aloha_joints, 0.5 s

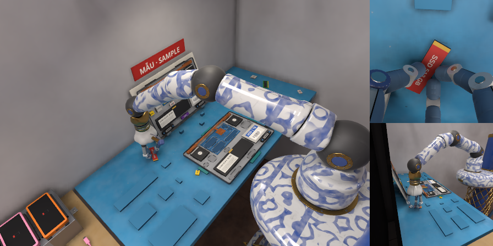R joints -10 70 7 54 -8 56 -46, 663 134 18, 0 0 -100, 46 89 0, 12, tips 0 -17 147, 10 8 145, -9 8 145. Torso joints 579. Base. Camera 40 474 775, 56 -49 -67, -73 -67 -12
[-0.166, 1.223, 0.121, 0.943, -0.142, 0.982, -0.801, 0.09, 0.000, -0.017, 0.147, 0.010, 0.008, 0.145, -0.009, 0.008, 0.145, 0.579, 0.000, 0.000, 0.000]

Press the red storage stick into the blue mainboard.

[-0.110, 1.035, 0.086, 1.234, -0.097, 0.873, -0.668, 0.00, 0.000, -0.011, 0.145, 0.008, 0.004, 0.143, -0.007, 0.005, 0.144, 0.579, 0.000, 0.000, 0.000]
